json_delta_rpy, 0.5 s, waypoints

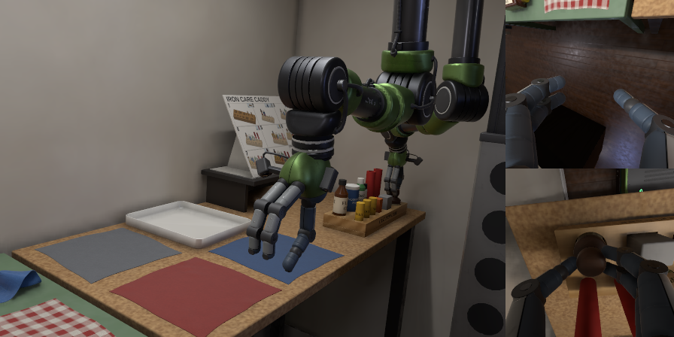R 281 -486 889, -2 1 -100, 1 100 1, 27, tips 0 -22 145, 12 22 147, -12 22 146. L 93 552 1002, 2 52 -86, -3 -86 -52, 60, tips 0 39 145, 12 -38 146, -12 -38 146. Base. Camera -210 1039 1226, 58 -79 -19, -80 -60 6

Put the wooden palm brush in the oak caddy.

{"right": {"position": {"x": -0.2, "y": 0.1, "z": -3.1}, "grip": 0.24, "thumb": {"thumb_x": 0.0, "thumb_y": -2.5, "thumb_z": 0.1}, "index": {"index_x": 0.0, "index_y": 2.2, "index_z": -0.1}, "middle": {"middle_x": 0.0, "middle_y": 2.3, "middle_z": -0.1}}, "left": {"position": {"x": 0.0, "y": 0.2, "z": -0.1}, "thumb": {"thumb_x": 0.0, "thumb_y": 0.3, "thumb_z": 0.0}, "index": {"index_x": 0.0, "index_y": 0.2, "index_z": 0.0}, "middle": {"middle_x": 0.0, "middle_y": 0.2, "middle_z": 0.0}}}
